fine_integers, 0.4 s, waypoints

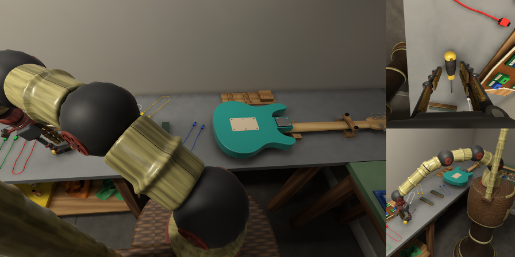R 477 574 49, 9 -25 -96, 94 34 -1, 50. Base. Camera -82 58 832, 62 -7 -78, -8 -100 3
47735,57438,4943,16685,23916,-2326,5020,0,0,0

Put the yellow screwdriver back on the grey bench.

45414,54632,11764,16682,23926,-2313,5922,-14,7,1
